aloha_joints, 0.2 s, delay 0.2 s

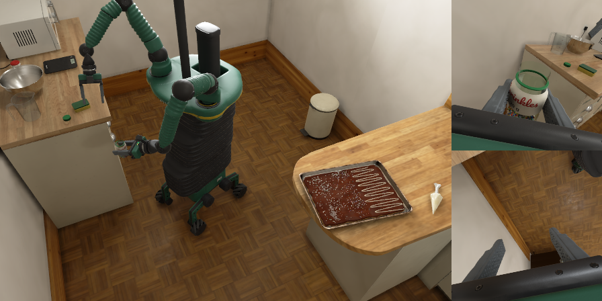R joints 78 25 63 120 7 36 -86, 478 -255 218, 34 34 -88, -85 51 -13, 81. L joints 28 54 19 115 97 56 11, 553 50 134, 47 -83 -29, -87 -50 0, 51. Torso joints 755. Base. Camera 1030 1242 1383, -49 -47 -73, -69 72 0
[0.483, 0.939, 0.330, 2.009, 1.698, 0.976, 0.184, 0.46, 1.356, 0.432, 1.098, 2.090, 0.122, 0.621, -1.503, 0.73, 0.755, 0.000, 0.000, 0.000]

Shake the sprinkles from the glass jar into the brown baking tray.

[0.478, 0.936, 0.333, 2.013, 1.707, 0.970, 0.179, 0.34, 1.362, 0.439, 1.096, 2.088, 0.120, 0.622, -1.510, 0.73, 0.755, -0.051, 0.081, 0.221]
